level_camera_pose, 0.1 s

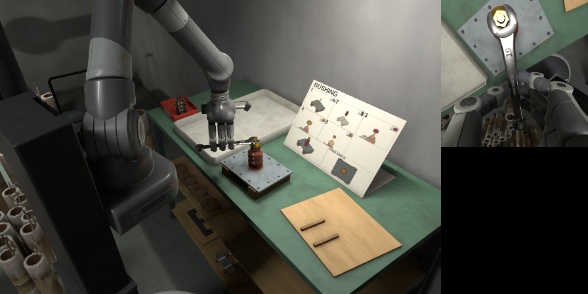R -35 699 1015, 0 100 -3, -3 -3 -100, 14, tips 0 -19 175, 30 13 177, 0 18 178, -30 23 179. Base. Camera 885, -4 58 82, 100 6 0
R491675504500600497497497400014t500500500i500500500m500500500r500500500 B500500500

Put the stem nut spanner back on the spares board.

R492675504500600498498498400000t500526489i500489496m500484493r500476490
